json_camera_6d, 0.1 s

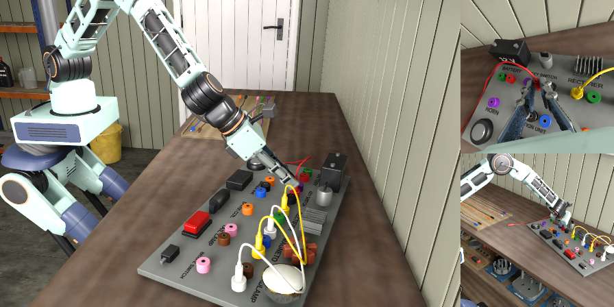R 135 57 825, 68 64 36, 5 45 -89, 14. Base. Camera 446, 0 -91 -40
{"arm": {"position": [0.135, 0.057, 0.825], "rotation": [0.731, -0.624, -0.276, 0.045, 0.448, -0.893], "gripper": 0.014}, "base": [0.000, 0.000, 0.000]}

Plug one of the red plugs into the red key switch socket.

{"arm": {"position": [0.134, 0.057, 0.824], "rotation": [0.731, -0.623, -0.276, 0.047, 0.450, -0.892], "gripper": 0.025}, "base": [0.000, 0.000, 0.000]}
